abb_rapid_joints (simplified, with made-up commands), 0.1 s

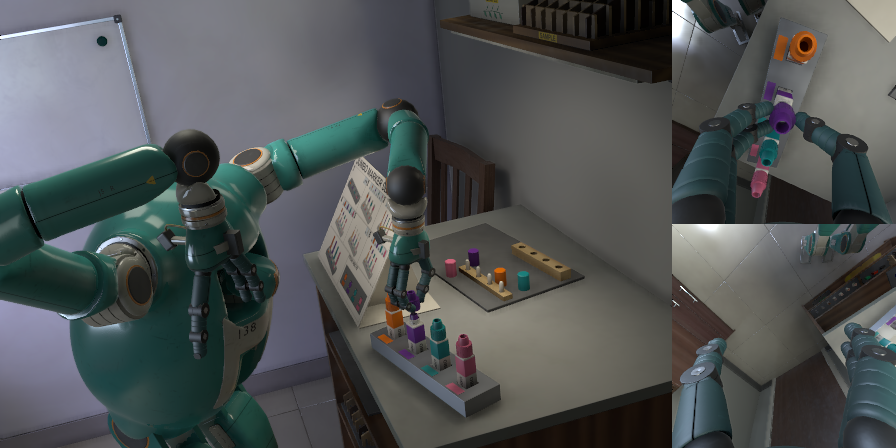R joints 30 125 19 119 135 -96 -47, 307 -315 346, 0 0 -100, 0 100 0, 126, tips 0 -75 146, 12 74 147, -12 74 147. L joints 110 60 -83 113 -78 83 141, 423 121 145, -5 1 -100, 41 91 -1, 21, tips 0 19 145, 12 -19 146, -12 -18 146. Torso joints 441. Base. Camera 861 -1082 832, -40 84 -37, 92 37 -14
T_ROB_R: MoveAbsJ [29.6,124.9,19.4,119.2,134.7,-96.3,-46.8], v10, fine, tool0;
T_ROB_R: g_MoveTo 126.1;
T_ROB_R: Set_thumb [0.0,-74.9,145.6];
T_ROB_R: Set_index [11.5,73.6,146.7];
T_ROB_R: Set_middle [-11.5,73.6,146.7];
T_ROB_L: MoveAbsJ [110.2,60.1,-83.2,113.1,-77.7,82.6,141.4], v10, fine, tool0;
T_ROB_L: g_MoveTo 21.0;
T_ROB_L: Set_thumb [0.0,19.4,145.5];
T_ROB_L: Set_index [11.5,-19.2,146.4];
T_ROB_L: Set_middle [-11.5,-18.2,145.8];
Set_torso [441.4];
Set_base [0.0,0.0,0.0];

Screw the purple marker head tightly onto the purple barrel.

T_ROB_R: MoveAbsJ [29.5,125.0,19.4,119.1,134.7,-96.3,-46.8], v10, fine, tool0;
T_ROB_L: MoveAbsJ [109.1,60.9,-83.7,115.7,-81.1,80.2,143.3], v150, fine, tool0;
T_ROB_L: g_MoveTo 6.3;
T_ROB_L: Set_thumb [0.0,16.6,144.5];
T_ROB_L: Set_index [11.5,-15.6,145.4];
T_ROB_L: Set_middle [-11.5,-16.7,145.6];
Set_base [-0.1,0.1,0.0];
